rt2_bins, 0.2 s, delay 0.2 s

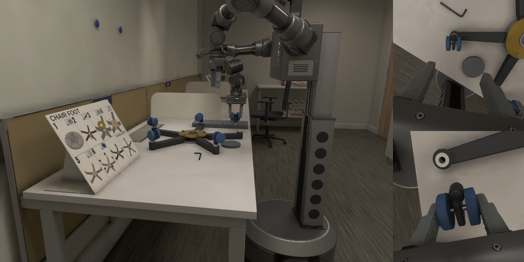R 337 -54 125, 0 1 -100, 98 18 0, 51. L 451 281 330, 0 0 -100, 32 -95 0, 65. Base. Camera 419 1599 429, 9 -97 -24, -100 -9 0

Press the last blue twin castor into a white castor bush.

0 127 129 128 128 128 128 159 128 128 128 128 128 128 103 128 128 128
